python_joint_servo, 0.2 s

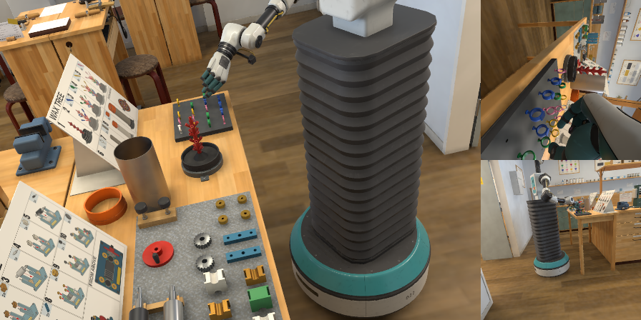R joints -36 47 125 26 -21 -51, 371 -334 919, 70 -31 -64, 41 91 1, 14, tips 15 27 124, 15 67 125, 6 44 75, -10 40 66, -21 39 60. Torso joints 430. Base. Camera 897 952 1657, -34 -72 -60, -83 53 -16
arm.servo_j([-0.636, 0.819, 2.174, 0.455, -0.362, -0.894])
arm.gripper.move(0.014)
arm.move_thumb(0.015, 0.027, 0.124)
arm.move_index(0.015, 0.067, 0.125)
arm.move_middle(0.006, 0.044, 0.075)
arm.move_ring(-0.010, 0.040, 0.066)
arm.move_little(-0.021, 0.039, 0.060)
torso.move(0.430)
base.move(0.000, 0.000, 0.000)

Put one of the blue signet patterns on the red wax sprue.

arm.servo_j([-0.626, 0.816, 2.172, 0.468, -0.369, -0.907])
arm.move_index(0.016, 0.068, 0.125)
arm.move_ring(-0.010, 0.040, 0.067)
arm.move_little(-0.021, 0.040, 0.059)
